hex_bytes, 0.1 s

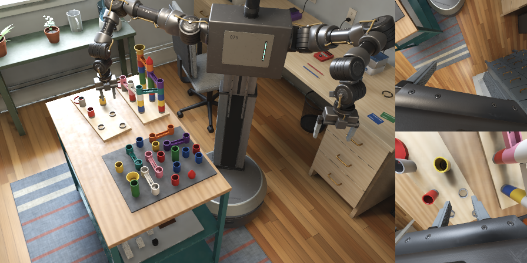R -427 1236 1464, 0 100 0, 95 0 33, 48. L 527 948 933, 0 100 -1, 99 0 -11, 110. Base. Camera 1368, 2 71 70, 100 -3 0

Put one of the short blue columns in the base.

6D18707F880F8017F2906800800800800800800000800800800
